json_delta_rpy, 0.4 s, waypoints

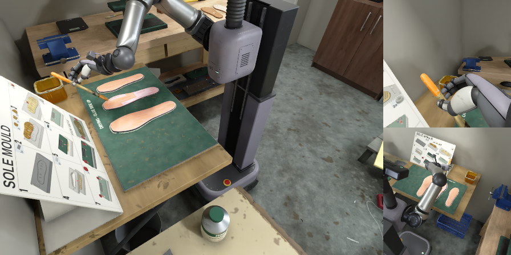R 637 -112 168, 83 1 -55, 6 -99 8, 9, tips 12 28 104, 19 51 104, 5 48 105, -9 36 47. Base. Camera 642 639 597, -37 -59 -72, -84 54 0

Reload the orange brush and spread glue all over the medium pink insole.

{"arm": {"position": {"x": -11.0, "y": 5.8, "z": -14.0}, "rotation": {"roll": 0.0, "pitch": 0.2, "yaw": -0.2}, "grip": 0.00, "thumb": {"thumb_x": -0.1, "thumb_y": 11.2, "thumb_z": -3.5}, "index": {"index_x": 0.2, "index_y": -2.9, "index_z": -1.1}, "middle": {"middle_x": 0.3, "middle_y": -8.0, "middle_z": -3.7}, "ring": {"ring_x": 0.0, "ring_y": -0.4, "ring_z": 0.7}}, "base": {"forward": 0.3, "left": -0.5, "turn_left": 0.0}}
